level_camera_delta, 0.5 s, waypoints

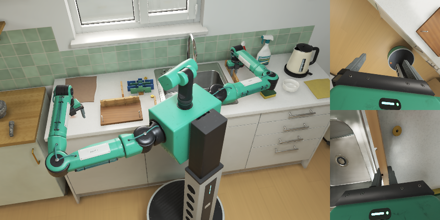R 486 1350 1762, 1 100 -1, 99 -1 16, 18. L -524 1151 1110, 0 100 0, 78 0 63, 110. Base. Camera 1408, -1 70 72, 100 2 0

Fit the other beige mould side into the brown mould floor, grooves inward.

R478416483500505500482 L500500500500500500500 B500500500
